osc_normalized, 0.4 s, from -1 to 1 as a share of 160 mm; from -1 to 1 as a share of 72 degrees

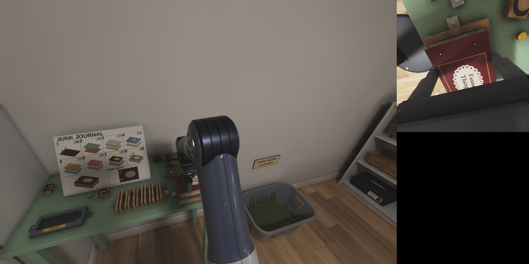R 541 -42 78, 0 0 -100, 99 -11 0, 104. Base. Camera 24 118 696, 78 -33 -53, -39 -92 0

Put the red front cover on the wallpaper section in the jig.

[-0.002, 0.005, 0.026, 0.000, 0.000, 0.000, -0.67, 0.000, 0.000, 0.000]
